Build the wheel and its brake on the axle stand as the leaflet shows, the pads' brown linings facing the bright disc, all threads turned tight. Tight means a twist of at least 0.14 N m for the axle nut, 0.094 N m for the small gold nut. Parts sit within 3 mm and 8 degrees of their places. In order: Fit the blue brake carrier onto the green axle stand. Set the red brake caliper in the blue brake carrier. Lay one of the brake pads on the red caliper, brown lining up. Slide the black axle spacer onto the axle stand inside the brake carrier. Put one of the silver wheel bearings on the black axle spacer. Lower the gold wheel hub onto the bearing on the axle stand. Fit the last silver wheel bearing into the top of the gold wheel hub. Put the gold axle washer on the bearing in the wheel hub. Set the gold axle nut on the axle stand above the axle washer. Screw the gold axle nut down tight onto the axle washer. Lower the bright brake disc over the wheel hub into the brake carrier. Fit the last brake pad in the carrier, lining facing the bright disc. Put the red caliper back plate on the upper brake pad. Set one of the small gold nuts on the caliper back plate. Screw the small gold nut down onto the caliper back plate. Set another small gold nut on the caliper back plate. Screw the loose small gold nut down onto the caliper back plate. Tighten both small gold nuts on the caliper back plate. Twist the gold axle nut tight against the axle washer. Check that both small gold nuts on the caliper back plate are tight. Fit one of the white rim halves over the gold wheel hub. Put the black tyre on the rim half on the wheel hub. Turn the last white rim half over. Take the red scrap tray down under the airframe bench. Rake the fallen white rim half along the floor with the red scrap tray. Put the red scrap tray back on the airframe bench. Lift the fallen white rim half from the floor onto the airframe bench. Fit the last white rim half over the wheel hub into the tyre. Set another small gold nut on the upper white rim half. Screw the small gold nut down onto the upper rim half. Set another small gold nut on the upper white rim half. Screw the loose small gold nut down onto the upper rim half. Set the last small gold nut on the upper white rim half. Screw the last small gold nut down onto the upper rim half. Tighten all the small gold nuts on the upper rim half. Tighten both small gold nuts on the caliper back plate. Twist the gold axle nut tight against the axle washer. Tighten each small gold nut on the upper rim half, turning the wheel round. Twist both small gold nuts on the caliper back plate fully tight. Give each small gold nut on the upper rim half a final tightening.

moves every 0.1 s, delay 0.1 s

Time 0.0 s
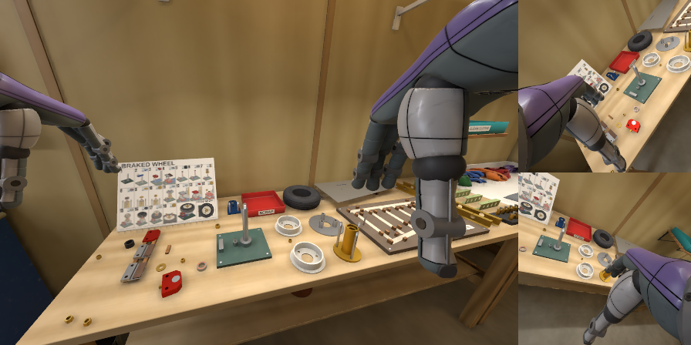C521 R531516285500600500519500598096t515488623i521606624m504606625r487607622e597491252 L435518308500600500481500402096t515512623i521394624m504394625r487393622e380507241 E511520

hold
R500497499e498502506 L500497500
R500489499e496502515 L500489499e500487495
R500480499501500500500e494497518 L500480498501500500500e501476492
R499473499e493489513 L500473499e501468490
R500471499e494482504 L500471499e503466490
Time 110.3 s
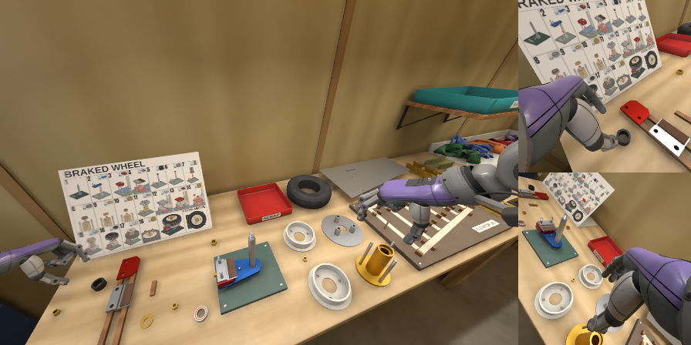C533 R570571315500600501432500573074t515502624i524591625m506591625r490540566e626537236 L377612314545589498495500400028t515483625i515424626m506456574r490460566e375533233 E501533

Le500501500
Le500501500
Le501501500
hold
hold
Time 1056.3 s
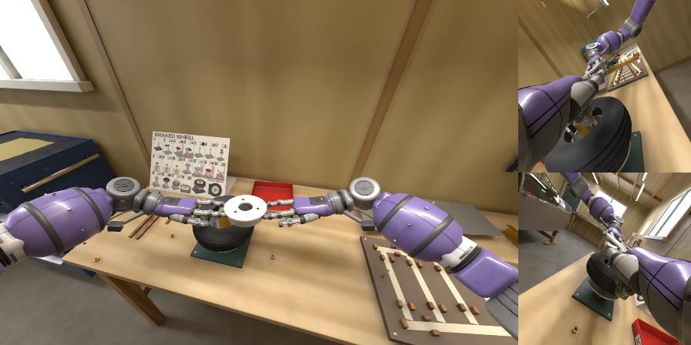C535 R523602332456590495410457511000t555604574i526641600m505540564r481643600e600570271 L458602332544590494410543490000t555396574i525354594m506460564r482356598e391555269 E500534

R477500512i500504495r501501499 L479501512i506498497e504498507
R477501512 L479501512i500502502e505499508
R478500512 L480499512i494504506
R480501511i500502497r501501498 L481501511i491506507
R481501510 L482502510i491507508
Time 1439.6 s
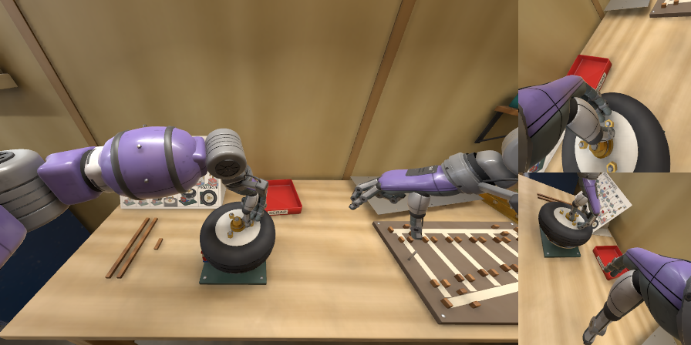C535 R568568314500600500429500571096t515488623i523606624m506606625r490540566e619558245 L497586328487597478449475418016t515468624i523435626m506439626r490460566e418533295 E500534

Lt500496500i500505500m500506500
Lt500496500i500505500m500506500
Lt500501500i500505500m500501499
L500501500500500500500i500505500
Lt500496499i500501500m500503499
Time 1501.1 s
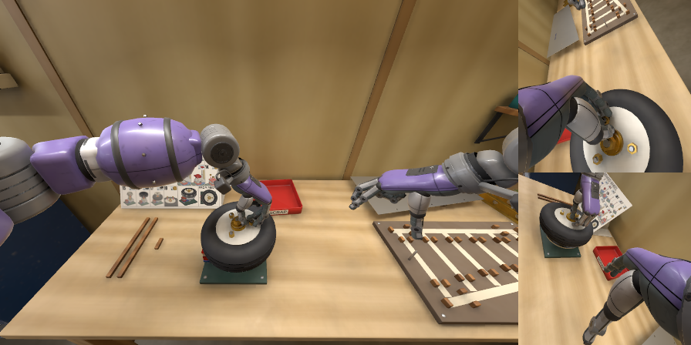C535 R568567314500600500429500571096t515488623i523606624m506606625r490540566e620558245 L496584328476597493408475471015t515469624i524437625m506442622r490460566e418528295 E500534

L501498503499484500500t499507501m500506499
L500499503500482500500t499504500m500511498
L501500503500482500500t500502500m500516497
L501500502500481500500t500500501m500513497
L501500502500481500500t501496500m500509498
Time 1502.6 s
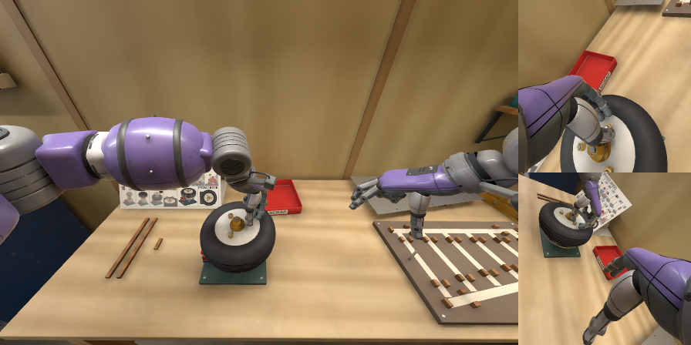C535 R568567314500600500429500571096t515488623i523606624m506606625r490540566e619558245 L498586329489597476458474413019t515470624i524437625m507436625r490460566e421526296 E500534

hold
L496502498i500499501
L493502496500499501500i500498501
L494502496500498501500
hold
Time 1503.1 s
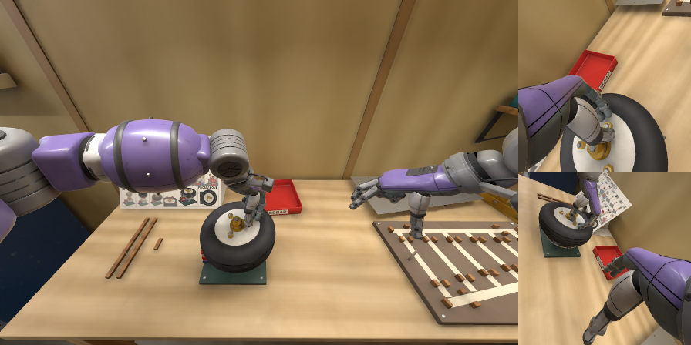C535 R568567314500600500429500571096t515488623i523606624m506606625r490540566e619558245 L497586329489597477458475413019t515470624i523437625m507436625r490460566e419526296 E500534

hold
Li501498500
Lt500497500i501502500m500502500
Lt500495500i500504500m500504500
Lt500495500m500504500
Lt500495500i500504500m500504500
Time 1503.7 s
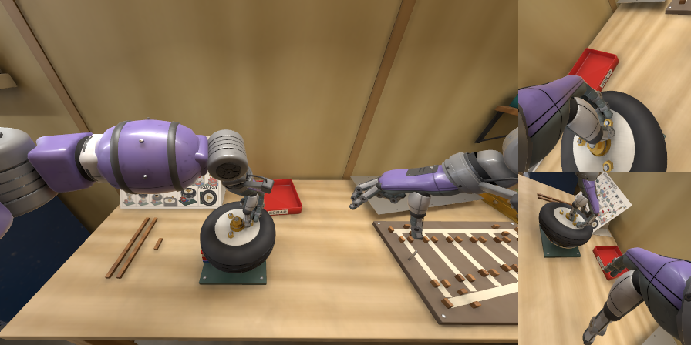C535 R568567314500600500429500571096t515488623i523606624m506606625r490540566e619558245 L496586328489597477460475412012t515467625i524440625m507439625r490460566e419526296 E500534

Lt500495500i500500501m500504500
Lt500497500i500499500m500505500
Lt500501500m500505500
Lt501496498i500503499m500501499
Lt501490497i499506499m499503498r500500498
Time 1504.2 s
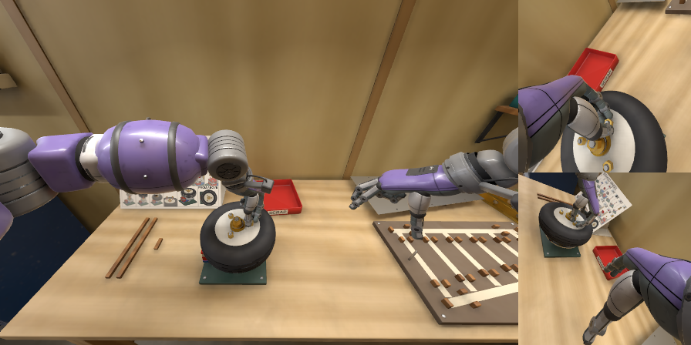C535 R568567314500600500429500571096t515488623i523606624m506606625r490540566e619558245 L496586328489597477460475412007t515464625i524441625m507444626r490460566e419526296 E500534

Lt501485495i499508498m499505497r500500497
Lr500500497
Lt502486495r500500497
Li498508497r500500497
Lr500500497
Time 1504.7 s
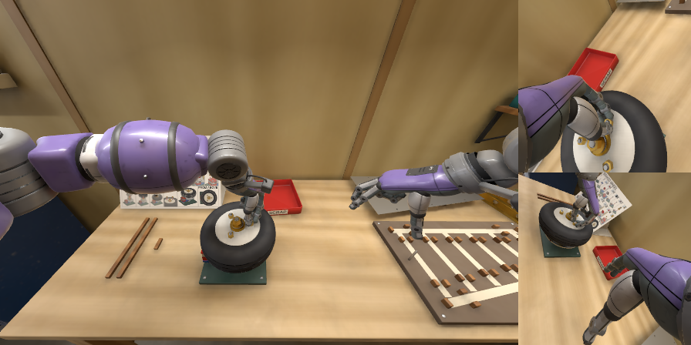C535 R568567314500600500429500571096t515488623i523606624m506606625r490540566e619558245 L496586328489597477460474412003t514461624i524443625m506444625r490460562e419526296 E500534

L500502500r500500497
L500502500499501500500
L499502498499504500500r500499497
L499502497500507500500
L500502496500508500500
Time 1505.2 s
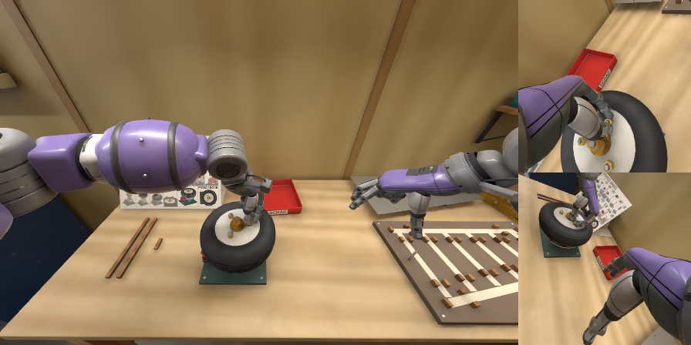C535 R568567314500600500429500571096t515488623i523606624m506606625r490540566e619558245 L496586328488597477457474414003t514461624i524443625m506444625r490459558e419526295 E500534

L500502496500508500500t502488496m500506497r500499499
L500502496499506500500
Lm500505498r500499499
L500502498
hold
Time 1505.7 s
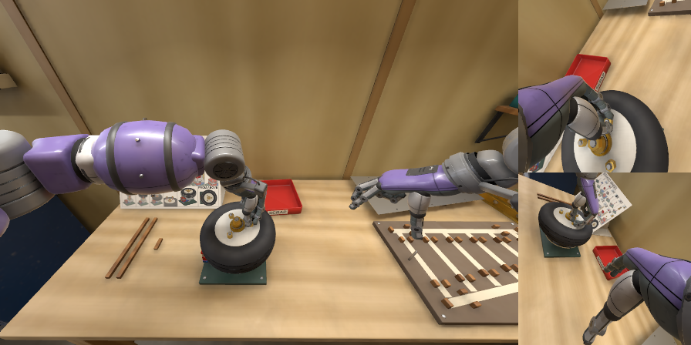C535 R568567314500600500429500571096t515488623i523606624m506606625r490540566e619558245 L496586327486597478449474418002t515460624i524443625m505444625r490458556e418526295 E500534

hold
L501502499500506500500t502485494i497510496m500508496e500498500
L502502499499514500500t504476489i496516494m500513494r500500501
L502502499499525500500t505471486i496518492m500515492
L501502498499535500500t504470485i497516493m500514492r500499500
L502502497499542499500i496516493
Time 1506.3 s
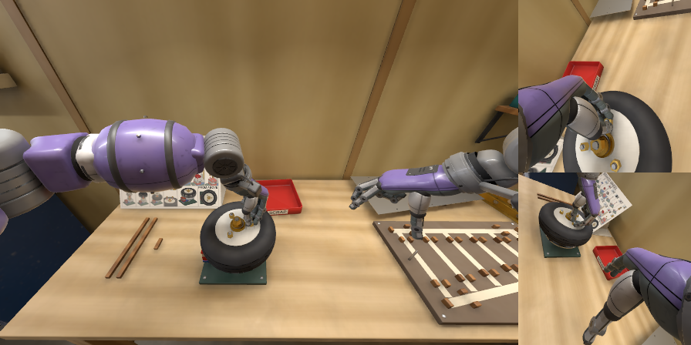C535 R568567314500600500429500571096t515488623i523606624m506606625r490540566e620558245 L496586328482597481434474429001t516460624i524443625m506445625r490457556e418526295 E500534

L502502497499543499500e502506501
L502502498500529499500i495518492m500506496
Lt501471484m500503498
Li496520491m500501500
hold
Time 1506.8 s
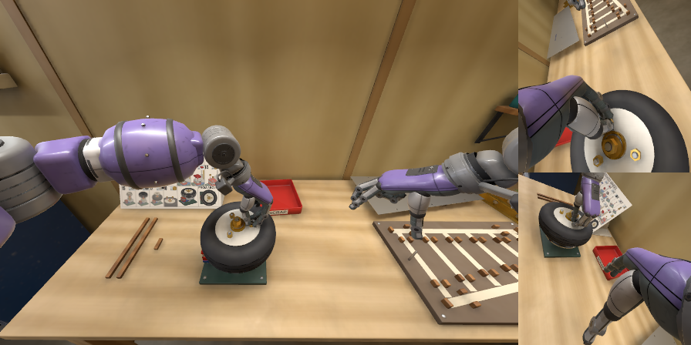C535 R568567314500600500429500571096t515488623i523606624m506606625r490540566e620558245 L496586328475597493407474473000t518458623i524442626m506452621r490456556e418528295 E500534

L501503499500499500500
L501503499500492501500i498521491m500499500
L501503500499486501500
L501503500499488500500
Lt500471485m500500501
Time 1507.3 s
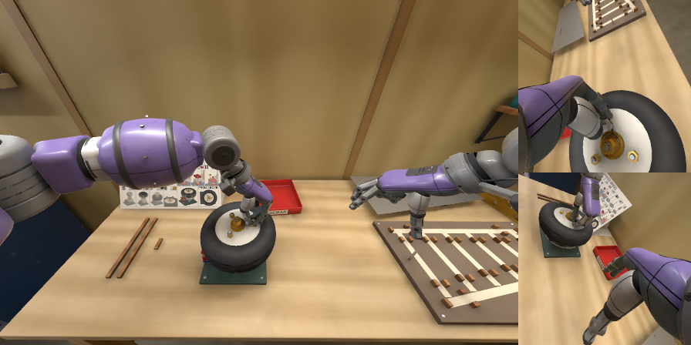C535 R568567314500600500429500571096t515488623i523606624m506606625r490540566e620558245 L496586328476597490411474463000t517458623i523441626m505452621r490456556e418528295 E500534

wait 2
Lt500485493i498510496
Lt501500500i500499500m500499500
Lt501501500
Lt500501500i500498500m500497500
Lt500501500i500498500m500496501
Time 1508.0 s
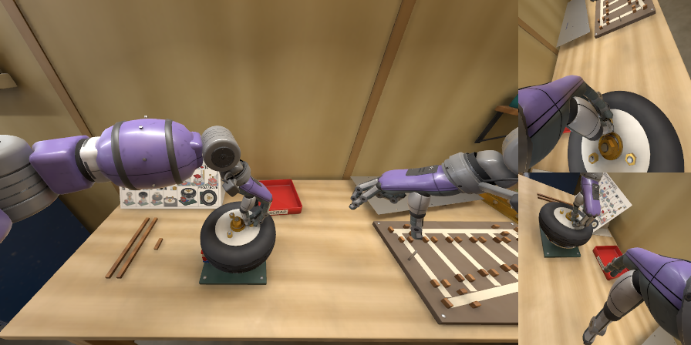C535 R568567314500600500429500571096t515488623i523606624m506606625r490540566e619558245 L496586328477597489412474459000t517461624i524441625m505452621r490456556e418528295 E500534

Lt500502499i500496500m500495501
Lt499508500i500492500m500487503r500502504
Li500491501m501483505r500503506
Lt499507501i500492501m501484505r500503507
Lt499506502m501494503r500501505
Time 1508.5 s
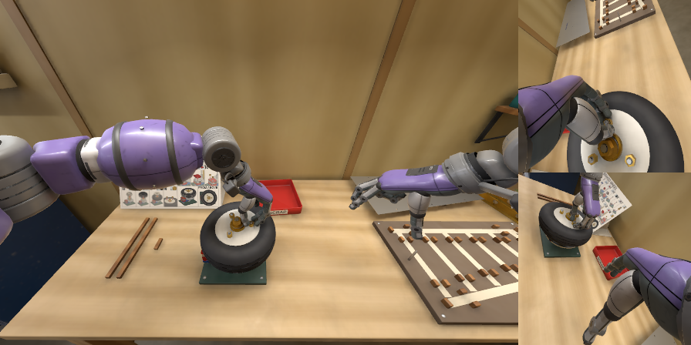C535 R568567314500600500429500571096t515488623i523606624m506606625r490540566e619558245 L496586327477597489412474459015t516467623i523437624m505437624r490459561e418528295 E500534

Lt499502501m501500501r500500504
Li501495501
hold
Lt499502500m500500501
hold
L500497500i501495502
L499488500
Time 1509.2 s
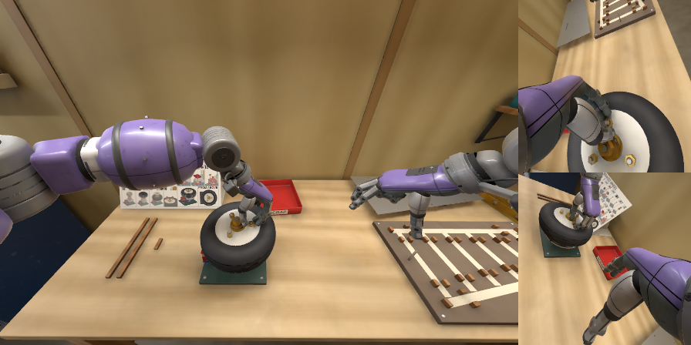C535 R568567314500600500429500571096t515488623i523606624m506606625r490540566e619558245 L496586327477597489412474459020t515470624i523435625m506436625r490460566e418528295 E500534

L500477500t500499500i501497501
L500470500t500499500i500504499
L500474500i500506499m500500499
L500487500
hold
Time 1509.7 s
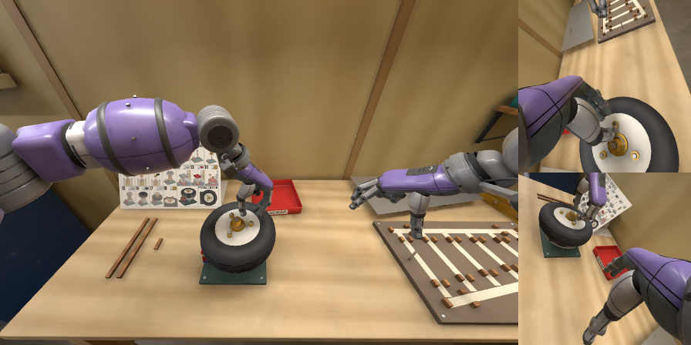C535 R568567314500600500429500571096t515488623i523606624m506606625r490540566e619558245 L496575327477597489412474459021t515470624i524434626m506436626r490460566e418523295 E500534

hold
hold
hold
Le500516501
Le501529502
L500501500e504535502
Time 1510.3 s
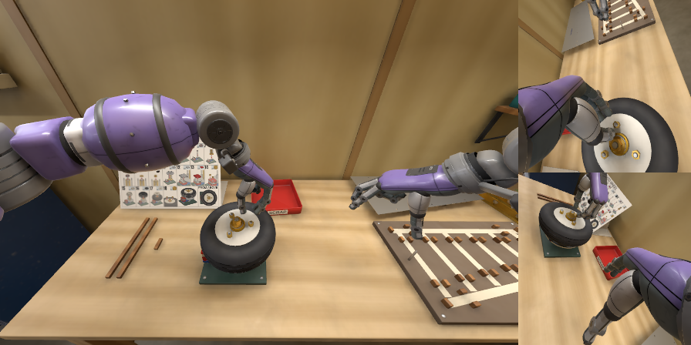C535 R568567314500600500429500571096t515488623i523606624m506606625r490540566e619558245 L496574327477597489412474459019t515470624i524436626m506436625r490460566e418525295 E500534

Le506533502
Le508532501
Le510533500
Le513532499
Le512526499
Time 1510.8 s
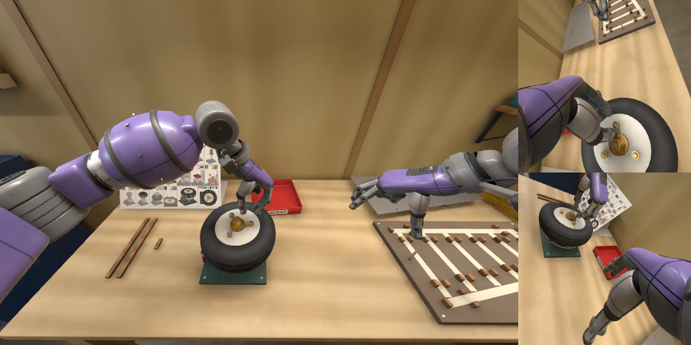C535 R568567314500600500429500571096t515488623i523606624m506606625r490540566e619558245 L496574327477597489412474459019t515470624i524436626m506436625r490460566e421542295 E500534

hold
hold
hold
L499500500500500499500
L491500501498496495500
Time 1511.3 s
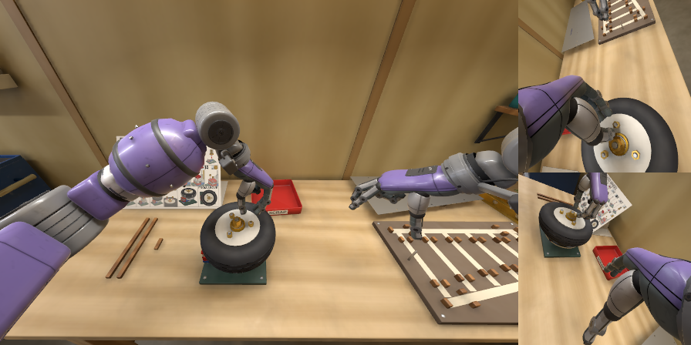C535 R568568314500600500429500571096t515488623i523606624m506606625r490540566e619558245 L496575327477597489412474459019t515470624i524436626m506436625r490460566e424549295 E500534

L483500501495491489500
L477500501494488486500
L477500501494488485500
L477500502493488485500
L478500501493489485500
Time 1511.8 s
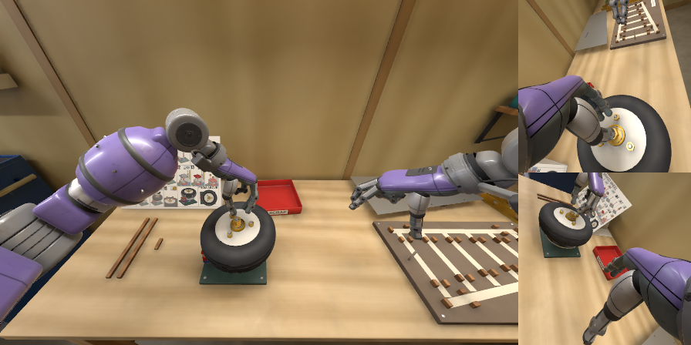C535 R568568314500600500429500571096t515488623i523606624m506606625r490540566e620558245 L489575328497598480416486448019t515470624i524436626m506436625r490460566e413554288 E500534

L478501501494489486500
L477501501494488486500
L476501501493488486500
L477501501493488486500
L478502501493488485500
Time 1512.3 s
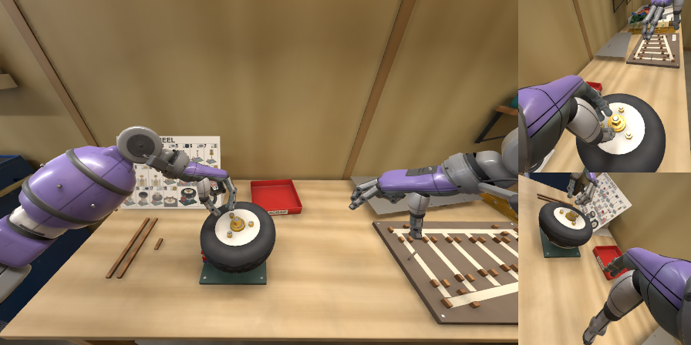C535 R568568314500600500429500571096t515488623i523606624m506606625r490540566e619558245 L478575328527592471427500432019t515470624i524436626m506436625r490460566e401559276 E500534

L478502500494488485500
L478502500494489486500
L478502500494489486500
L478505500494489486500
L478507500493488485500
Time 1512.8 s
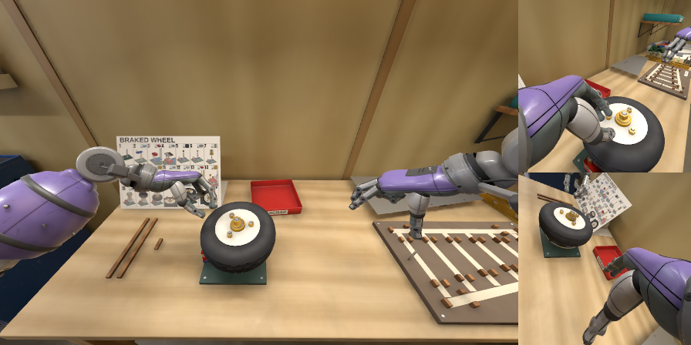C535 R568568314500600500429500571096t515488623i523606624m506606625r490540566e619558245 L468575328556577470444509418019t515470624i524436626m506436625r490460566e392563261 E500534

L478511500493488485500
L478514499493488485500
L478518499494488486500
L478522499494488486500
L479528499494489485500
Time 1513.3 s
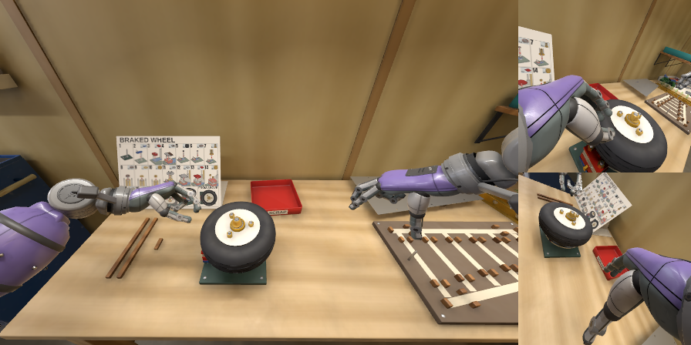C535 R568568314500600500429500571096t515488623i523606624m506606625r490540566e619558245 L457580328580556477466510407019t515470624i524436626m506436625r490460566e387566247 E500534

L480531499494489485500
L479536499493488486500
L480538499493488486500e512523483
L486540499494489486500e516525485
L495537499495490487500
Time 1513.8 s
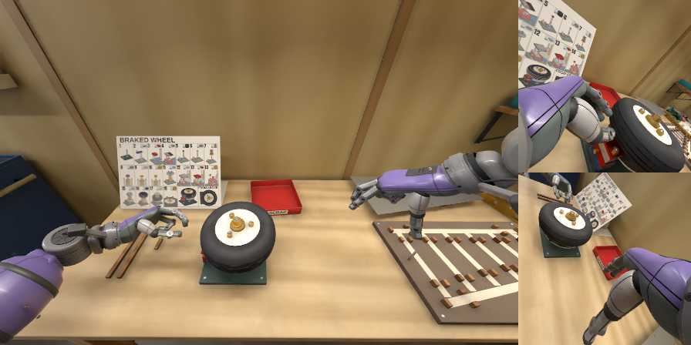C535 R568568314500600500429500571096t515488623i523606624m506606625r490540566e619558245 L446596328595531490488505401019t515470624i524436626m506436625r490460566e391577236 E500534

L511527499496493491500
L523513500
L519505500
L507501500
hold
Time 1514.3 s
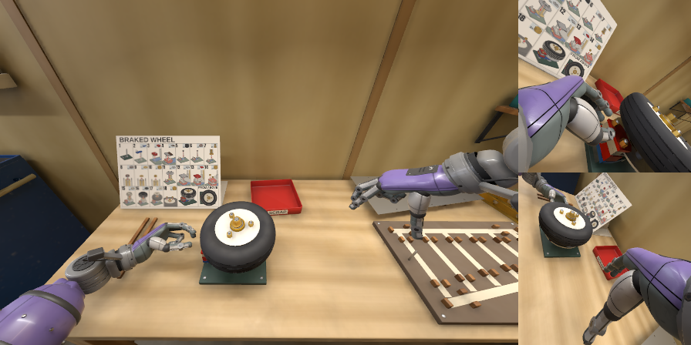C535 R568567314500600500429500571096t515488623i523606624m506606625r490540566e619558245 L451607328598518499499500400019t515470624i524436626m506436625r490460566e398586232 E500534

hold
hold
Lt500505501i499494501m499504498
Lt500517503i498480503m499515486
Lt500531501i497468501m499522467
Lt500534498i494468497m500516461
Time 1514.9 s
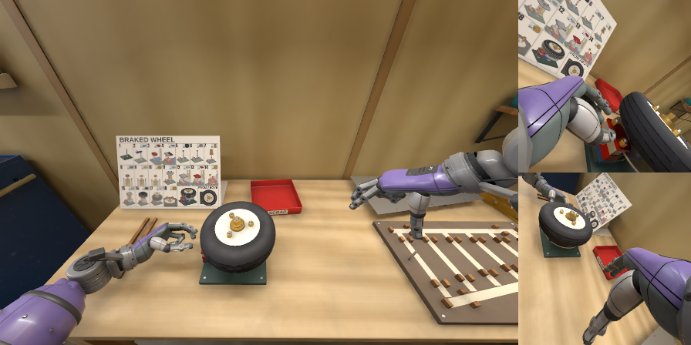C535 R568567314500600500429500571096t515488623i523606624m506606625r490540566e619558245 L451607328598518499499500400027t515476626i523428627m506443620r490460566e398586232 E500534

Lt500525496i494479495m501503469
Li495491497m501499483
hold
Lm500500497
L501500501500499500500t500498501i499503501
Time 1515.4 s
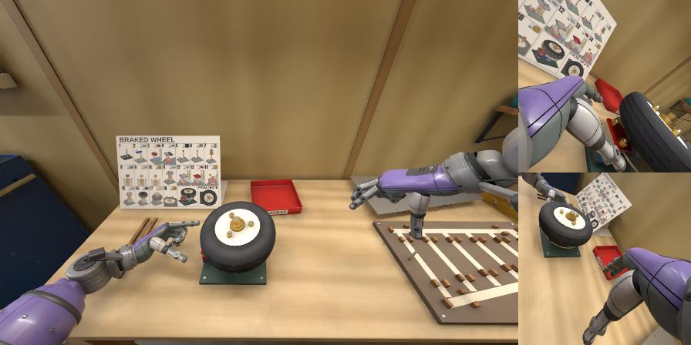C535 R568567314500600500429500571096t515488623i523606624m506606625r490540566e619558245 L451607328598518499499500400071t515512623i516396624m506457576r490460566e398586232 E500534

L504500503500497500500t500492501i499509501
L507500506500494500500t501488501i500512501
L509500508500493500500t500487501i500512500
L509500508500493500500i500511500
L505500505i500512500
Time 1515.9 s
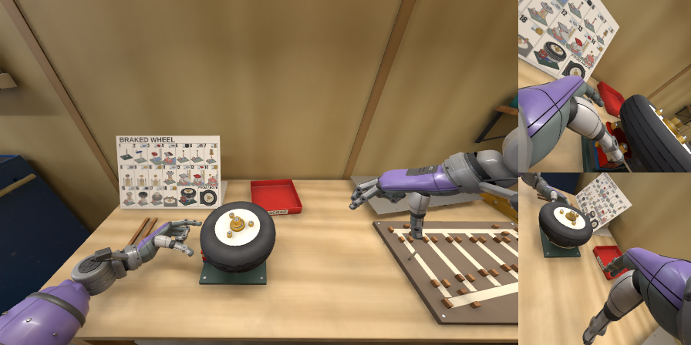C535 R568567314500600500429500571096t515488623i523606624m506606625r490540566e619558245 L454606331598518505506500400053t515500626i515408625m506456574r490460566e399587232 E500534

Lt500497498i500512500
L500500500t500492499i500512500
Lt500490500i500512500
Lt500489500i500512500
Lt500490500i500506500
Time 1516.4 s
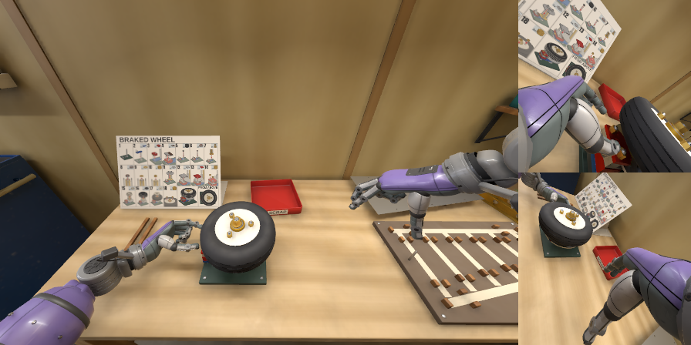C535 R568567314500600500429500571096t515488623i523606624m506606625r490540566e619558245 L455606332598518509509500400032t515489624i515427626m506457574r490460566e400587231 E500534

Lt500490500i500504500
Lt501489500
Lt500498499i500505499
Lt501490497i502513496m500500498r500500498
Lt500497500i499500500m500499500r500500501
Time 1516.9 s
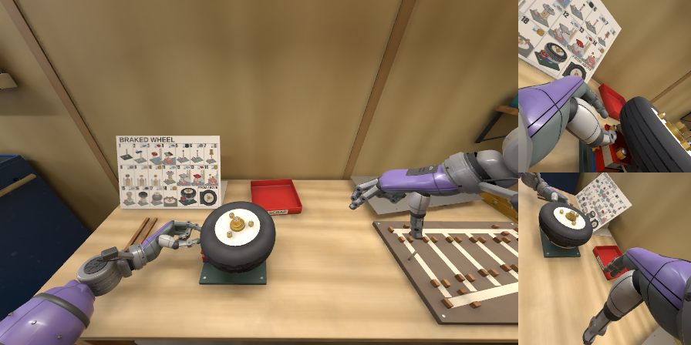C535 R568567314500600500429500571096t515488623i523606624m506606625r490540566e619558245 L455606332598518509509500400014t515475624i515436625m506457574r490460566e400587231 E500534

Lt500495499i500503499m500500499r500501500
Lt500489497i501509497m500500498r500500498
Lt499501501i499495501m500500501r500500501
L501500500t500506502i499489502r500500501
L504501501500502500500m500500502
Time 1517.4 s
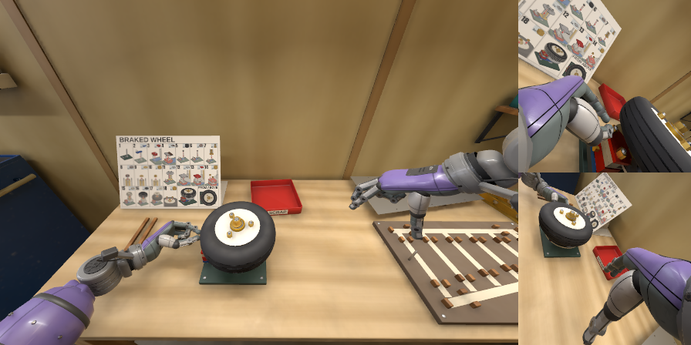C535 R568567314500600500429500571096t515488623i523606624m506606625r490540566e619558245 L455606332598518509509500400000t515465622i517445623m506456572r490460565e400587231 E500534

L507501503500503500500t500504501
L508501503500503500500
L507501502500503500500
L504500501
L501500501
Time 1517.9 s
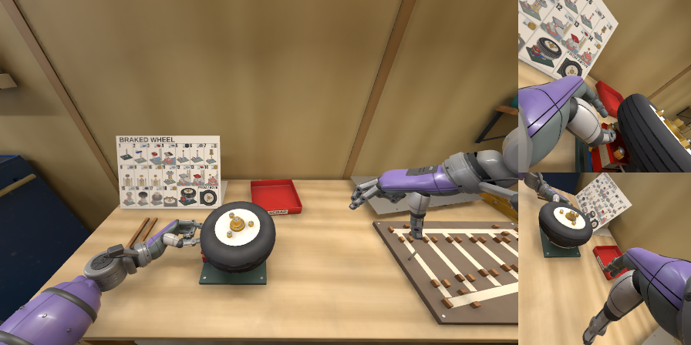C535 R568567314500600500429500571096t515488623i523606624m506606625r490540566e619558245 L458607333598518505505500400014t515473625i516433625m506456574r490460566e401588234 E500534

hold
hold
L502500500
L504500500
L505501500
L505501500
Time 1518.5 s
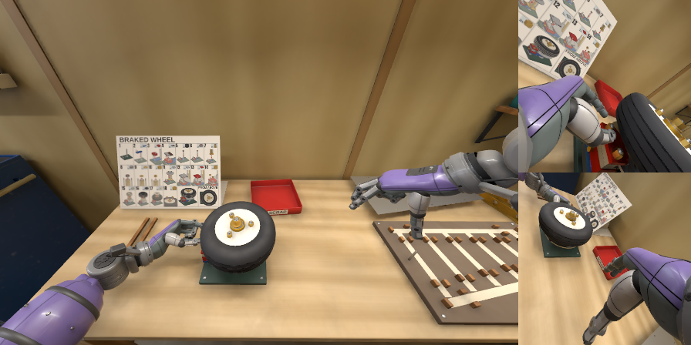C535 R568567314500600500429500571096t515488623i523606624m506606625r490540566e619558245 L459607333598518504504500400014t515474625i516433625m506456575r490460566e401588235 E500534

L505501500
L505501500
L505501500
L505500501
L503500501
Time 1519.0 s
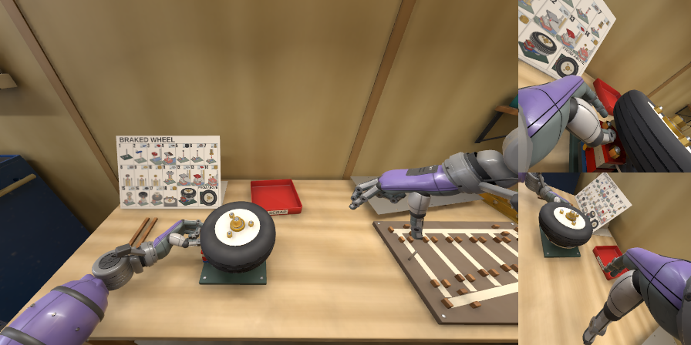C535 R568567314500600500429500571096t515488623i523606624m506606625r490540566e619558245 L462608333598518504504500400014t515474625i516433625m506456575r490460566e402589235 E500534

hold
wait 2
L500500499t500493499i500504500
L500500498
Lt500494500i500504500
Lt500497500i500504500
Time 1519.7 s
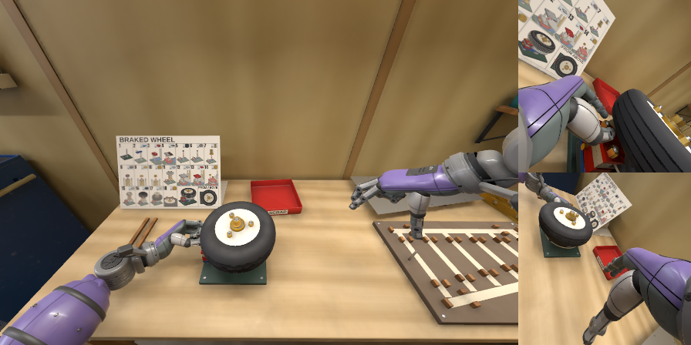C535 R568567314500600500429500571096t515488623i523606624m506606625r490540566e619558245 L463608333598518504504500400008t515469624i516436625m506456574r490460566e402589235 E500534

Lt500497500i500504500
Lt500501500i500504500
Li500504500
Lt500499500i500501500
Lt501493498i501505498m500500499r500500499
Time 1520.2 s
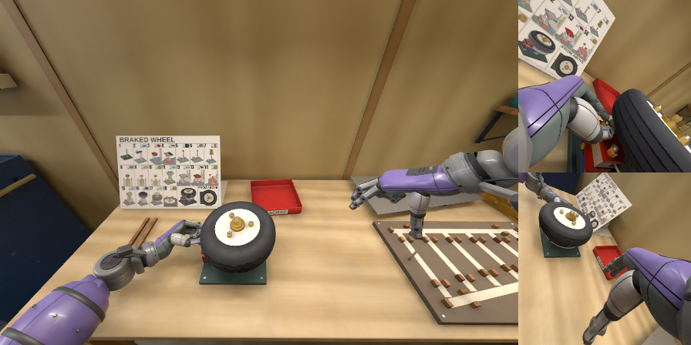C535 R568567314500600500429500571096t515488623i523606624m506606625r490540566e619558245 L463608333598518504504500400004t515467624i516441626m506456574r490460566e402589235 E500534

Lt501488496i502510496m500500497r500500497
Lt501486495i502513495
Lt501487496m500500497r500500497
Lm500500497r500500497
Lm500500497
Lm500500497r500500497
Lt502484495i503516494m500500497
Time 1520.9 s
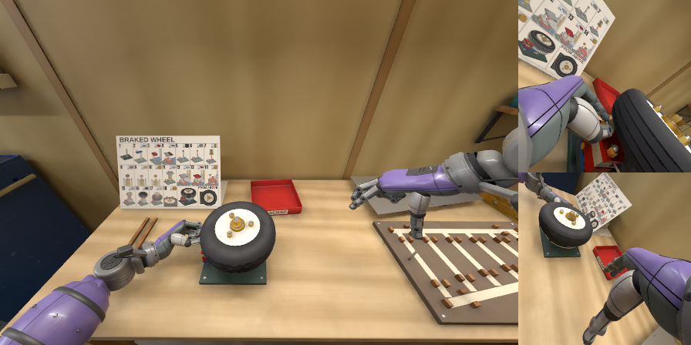C535 R568567314500600500429500571096t515488623i523606624m506606625r490540566e619558245 L463608333598518504504500400001t515465624i516442625m506456569r490460561e402589235 E500534

L500500500500501500500t503474489i505525488m500500497r500499498
L500500501500502500500t504470486i506529485m500500497r500499498
L500500501500505499500t504469485i506530484m500500497
L499499501500507500500r500499498
L499499502500509500500m500499498
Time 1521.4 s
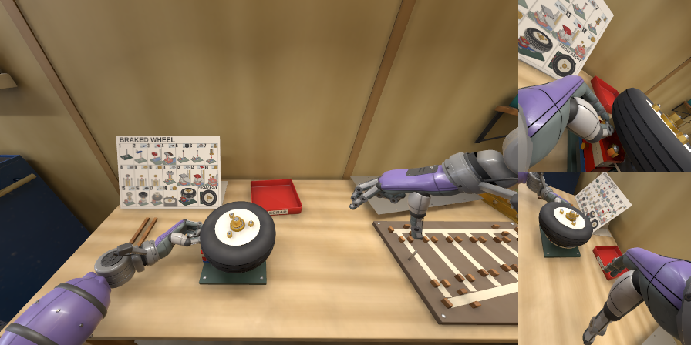C535 R568567314500600500429500571096t515488623i523606624m506606625r490540566e619558245 L463608333598517499499500400000t515464624i516443625m506456564r490459557e403589236 E500534

L500499502500511500500r500499499e500495520
L500500503500513500500
L500500503500514500500
L500500503500514500500
L500499503500514500500
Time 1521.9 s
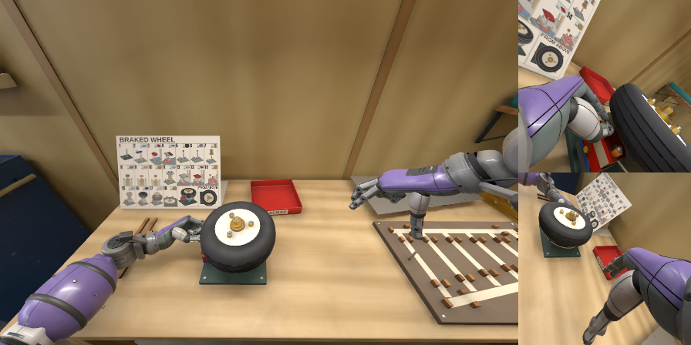C535 R568567314500600500429500571096t515488623i523606624m506606625r490540566e619558245 L463608333596517478478500402000t515464624i516443625m507455563r490458556e404587247 E500534

L500499503500515500500
L501500503500514500500
L501500503500514501500
L500499502500512501500
L500499501500508500500
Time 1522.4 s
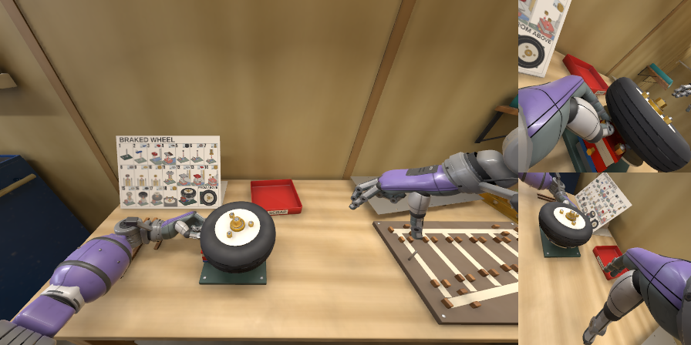C535 R568567314500600500429500571096t515488623i523606624m506606625r490540566e619558245 L463608334588518455454500411001t515464624i516443625m507455563r490458556e410584261 E500534

hold
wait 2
Lt502483494i503516494
Lt501500500i500501500
Lt500501500i500499500
Lt500501500i500499500
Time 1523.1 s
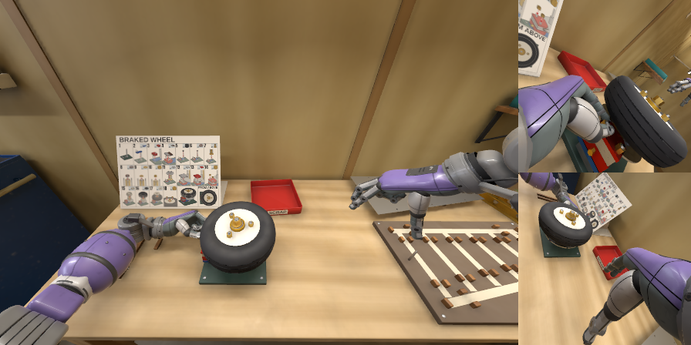C535 R568567314500600500429500571096t515488623i523606624m506606625r490540566e619558245 L463608334586517451451500413002t515465624i516442625m507455563r490458556e412583265 E500534

Lt500501499i500499499
Lt500502499i500498499
Lt500506500i499493500m500502503r500501504
Lm500501503r500501505
Li499497501m500501507r500501505
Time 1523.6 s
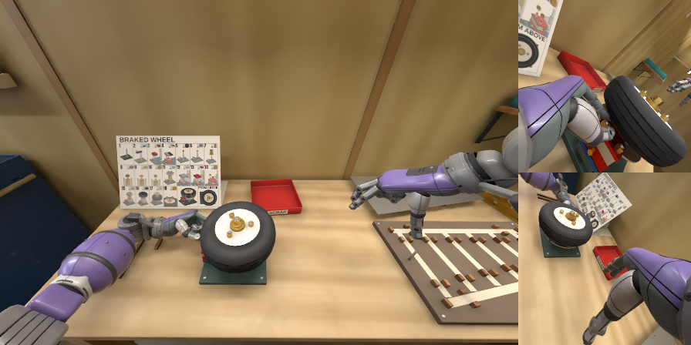C535 R568567314500600500429500571096t515488623i523606624m506606625r490540566e619558245 L463607334585517451450500413010t515470624i515435625m507456565r490459558e412583266 E500534

Lm500500505r500501506
hold
Lm500500502
Lm500500502r500500501
Lm500500502r500500501
Lm500500502
